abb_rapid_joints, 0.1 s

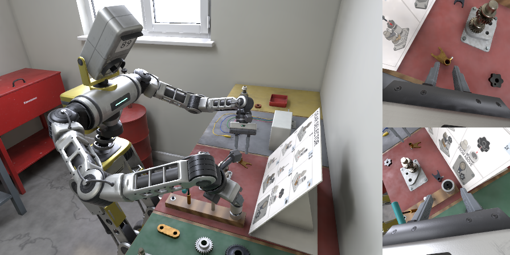R joints 73 31 -47 60 -93 89 -51, 606 -184 137, 17 56 -81, 96 -30 0, 66. L joints 51 32 -33 74 -103 89 -55, 557 181 40, 13 -56 -82, -98 -22 0, 32. Torso joints 410. Camera 744 -725 680, -36 79 -50, 91 40 -3
T_ROB_R: MoveAbsJ [72.8,31.3,-46.5,60.0,-92.7,88.6,-50.6], vmax, fine, tool0;
T_ROB_R: g_MoveTo 66.4;
T_ROB_L: MoveAbsJ [51.5,31.8,-32.6,74.1,-103.1,89.0,-54.7], vmax, fine, tool0;
T_ROB_L: g_MoveTo 32.0;
Set_torso [410.0];

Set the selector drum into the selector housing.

T_ROB_R: MoveAbsJ [72.7,29.5,-47.5,57.4,-93.9,87.1,-51.9], vmax, fine, tool0;
T_ROB_L: MoveAbsJ [51.4,31.8,-32.6,74.0,-103.0,89.0,-54.8], vmax, fine, tool0;
